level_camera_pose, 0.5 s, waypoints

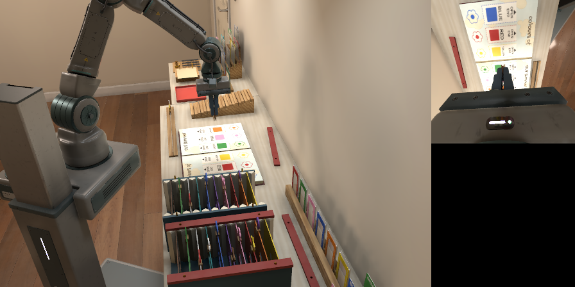R -38 635 1264, 0 100 1, -99 0 -13, 2. Base. Camera 847, -3 52 85, 100 5 0
R490659566500600501401500487002 B500500500

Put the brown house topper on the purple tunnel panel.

R498659517500600500401500488000
